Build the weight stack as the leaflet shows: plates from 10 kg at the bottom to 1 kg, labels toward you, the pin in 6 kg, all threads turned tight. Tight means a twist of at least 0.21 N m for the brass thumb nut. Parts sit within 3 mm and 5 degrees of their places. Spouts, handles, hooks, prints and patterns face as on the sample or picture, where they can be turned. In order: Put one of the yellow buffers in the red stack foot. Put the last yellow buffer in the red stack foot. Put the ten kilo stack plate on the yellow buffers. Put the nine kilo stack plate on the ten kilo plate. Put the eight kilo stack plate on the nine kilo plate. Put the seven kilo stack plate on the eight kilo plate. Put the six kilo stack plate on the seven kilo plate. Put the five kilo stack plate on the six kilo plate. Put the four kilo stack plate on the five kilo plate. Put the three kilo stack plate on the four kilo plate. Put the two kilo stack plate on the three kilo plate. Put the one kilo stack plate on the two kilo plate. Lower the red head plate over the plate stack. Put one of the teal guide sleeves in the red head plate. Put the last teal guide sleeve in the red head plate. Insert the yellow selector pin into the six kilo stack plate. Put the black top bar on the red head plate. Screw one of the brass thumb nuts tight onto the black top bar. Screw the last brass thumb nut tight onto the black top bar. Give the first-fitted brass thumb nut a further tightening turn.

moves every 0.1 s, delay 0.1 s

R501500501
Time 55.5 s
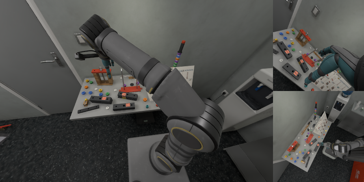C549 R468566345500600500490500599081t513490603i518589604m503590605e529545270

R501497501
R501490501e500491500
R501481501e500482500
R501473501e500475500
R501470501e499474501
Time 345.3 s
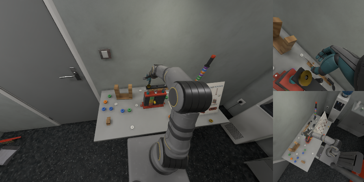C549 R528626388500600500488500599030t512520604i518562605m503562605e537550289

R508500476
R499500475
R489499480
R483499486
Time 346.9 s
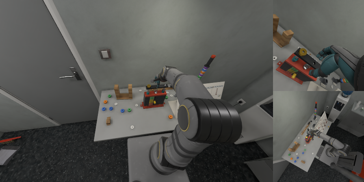C549 R544617369500600500505500600047t512510605i518569605m503569605e535545270

R564506479499516500500
R564512481499515500500
R562518483500515500500
R561524485500514500500
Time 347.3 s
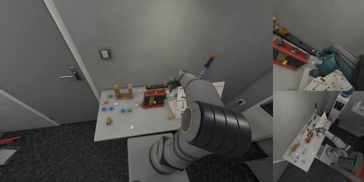C549 R567621362499600500524500597047t512510605i518569605m503569605e536545268

R559529486499513499500
R559532487499513499500
R558534488500513499500
R557535489500513500500
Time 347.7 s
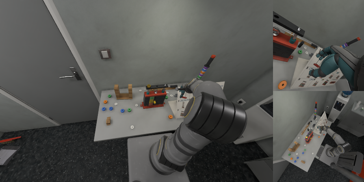C549 R588632357499600500539501592047t512510605i518569605m503569605e541546276

R557535488500512500500
R557534488500512499500
R557535487500511499500
R556535487500511499500
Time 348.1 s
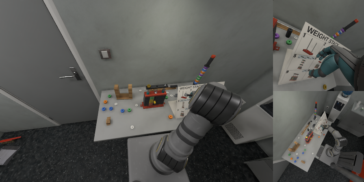C549 R609645352499600500553501585047t512510605i518569605m503569605e552551286

R555535486500510500500
R554535485500508500500
R555535484500507499500
R555536484500506499500
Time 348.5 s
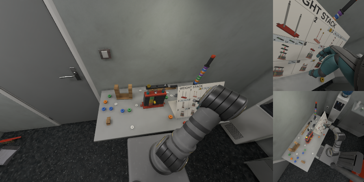C549 R629658346499600499562501579047t512510605i518569605m503569605e567559290

R554536483500506499500
R553536483501505500500
R553535482501505499500
R553535482501504499500
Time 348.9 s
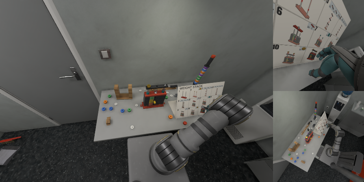C549 R646670340499600500566501575047t512510605i518569605m503569605e578569290

R551536483500504499500
R541537487500503499500
R528536491500503499500
R515525496
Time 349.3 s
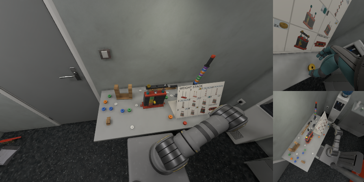C549 R664685333499600500570501571047t512510605i518569605m503569605e591588290

hold
hold
hold
hold
hold
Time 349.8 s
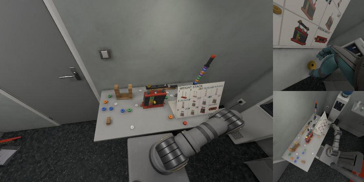C549 R665688333500600500571500571047t512510605i518569605m503569605e592592290

hold
R499499501
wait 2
R499506500t501507500i500495500m500495500
R499512500
R499514500i500495500m500495500
R499511501t500505500i500495500m500495500
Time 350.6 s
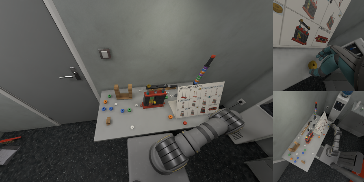C549 R665690333500600500571500571039t513514605i518566605m503566605e593593289

R499506501t500504500i500495500m500495500
Rt500504500i500495500m500495500
Rt500505500i500496500m500495500
Rt500505500i500496500m500495500
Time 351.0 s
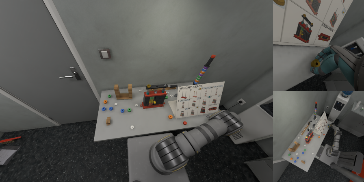C549 R665693333500600500571500571028t513519605i518559605m503559605e594595289

Rt500505500i500496500m500495500
Rt500502499i499500500m500499499
Rt500507498i500498499m500498499
Rt500512497i500495499m500497499
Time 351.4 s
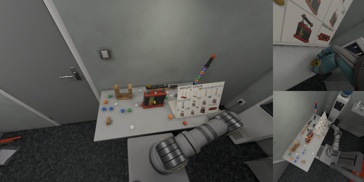C549 R665692333500600500571500571024t513521605i518558605m503557605e594595289

Rt501513496i500492498m500495498
hold
R500498500m501494498
R500494500t500512497
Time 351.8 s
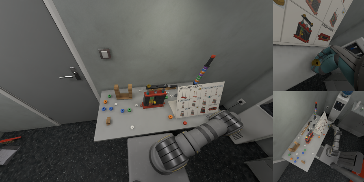C549 R665693333500600500571500571022t513523604i518557605m503557605e594595289

R498482501
R495469502500499500500
R482459503
R468454505500498500500
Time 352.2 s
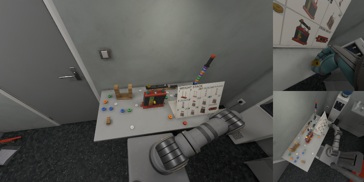C549 R664687333500600500570500571022t513523604i518557605m504557605e592591289

R457452506500497500500
R452452506
R450452507500497501500
R450452507500497501500
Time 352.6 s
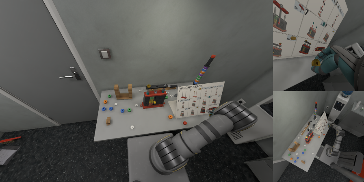C549 R649668336501600500568499573022t513523604i518557605m504557605e580568286

R450453507500497501500
R451453507499497501500
R451453508499497501500
R450453509500497501500
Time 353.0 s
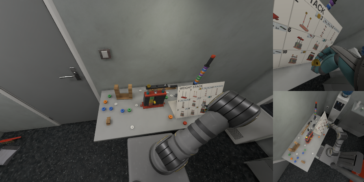C549 R632651338500600500566500576022t513523604i518557605m504557605e562554285

R449455510500497501500
R449457513500496501500
R448461517500496501500
R447464521500495501500t502512497m500494498
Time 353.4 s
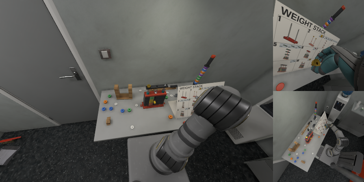C549 R614635343500600501562500578022t513523604i518557605m504557605e546547277

R446469526500495500500
R446473530499496500500
R446477534
R446481537500500501500
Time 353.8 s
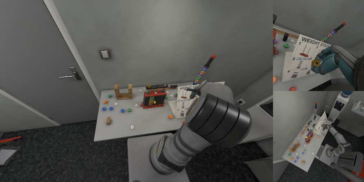C549 R594624352500600500558500582022t514523604i518557605m504557605e539545271

R446486539500503501500
R447488541500505500500
R448492543500508500500
R450494543500510500500
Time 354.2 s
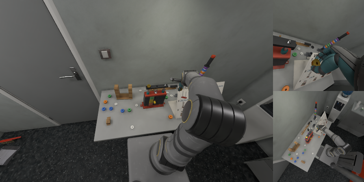C549 R575619366500600500561500580022t514523604i518557605m504557605e538546275

R458498538501510500500
R467502530501508500500
R480505519501505500500
R489506510500503500500
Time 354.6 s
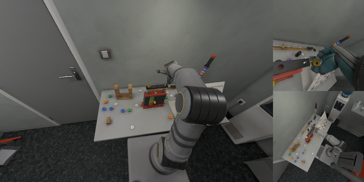C549 R560618379500600500569500572022t514523604i518557605m504557605e537548285

R496504504
hold
hold
hold
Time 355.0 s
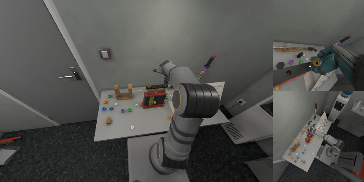C549 R559620381500600500570500571022t514523604i518557605m504557605e537548286

Rt500512497
hold
R502500500
hold
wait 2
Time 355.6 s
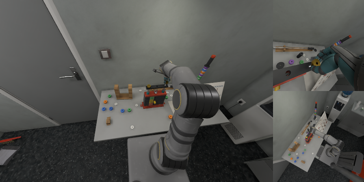C549 R559620381500600500570500571022t514523604i518557605m504557605e537548286

hold
R499504500501500499500
R498508500501500497500
R498510500
R499509500
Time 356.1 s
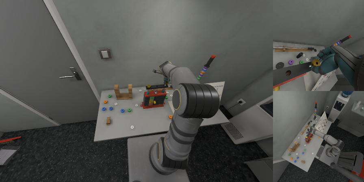C549 R559621381501600501570498571022t514523604i518557605m504557605e537548286

R500508500501500500500
R501507500
R501505500
hold
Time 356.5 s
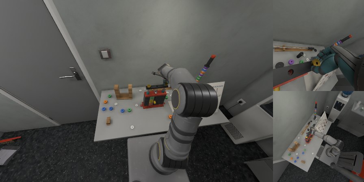C549 R558625381503600502570497571022t514523604i518557605m504557605e536549287

hold
R502500501t500509498i499495499m500496499
R503500501t500503500i500498500m500499500
R504501502499500501500t500499500i500501500m500501500
R505501504498500503500i500502500m500502500
R504501509t500499500i500503500m500503500
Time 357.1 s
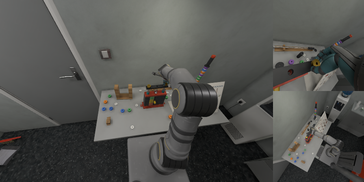C549 R559625381502600501570498571025t514519605i518557605m503557605e537549288

R502500515t500500499i500503500m500503500
R502501518t500500499i500504500m500504500
R505500518i500502500
R511500515t501506499
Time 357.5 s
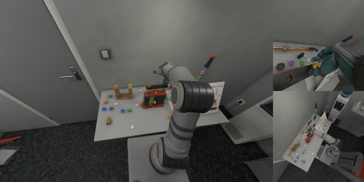C549 R559625386500600500570500571037t514511605i518561605m503561605e538551293

R515500510t500508499
R518500504t498508499
R518500497t496507499
R516500491
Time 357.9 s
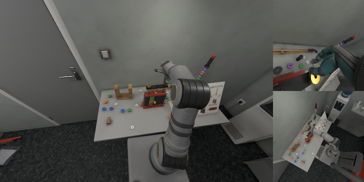C549 R563625389500600500570500571033t518516604i518561605m503562605e539552294

R511500486t494501500
R505501483t494498501
R498500483t494495501
R491501486t496493501
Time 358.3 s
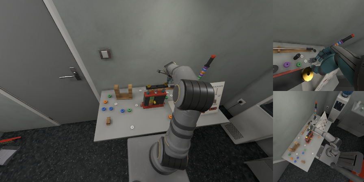C549 R567625384500600500570500571025t513524603i518561605m503563605e539550290

R486501490t498491501
R483500496t500490501
R483500502t503491502
R485500509t505493501
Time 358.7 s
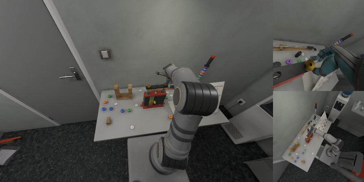C549 R563625381500600500570500571031t507519604i518561605m503563605e538549288

R489500514t507497501
R496500517t508501500
R502500518t507504500
R509500515t506507500
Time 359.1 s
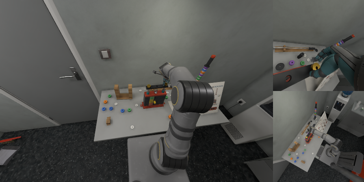C549 R560625386500600500570500571041t513508605i518561605m503563605e538551293

R514500511t503509500
R517500504t500509499
R517500497t498507499
R515500491t496506499
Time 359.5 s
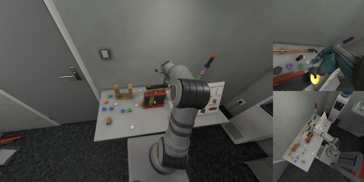C549 R564625389500600500570500571033t520516604i518561605m503563605e539552294

R511500486t494503500
R505500483t493499500
R498501483t492496501
R491501486t494493501
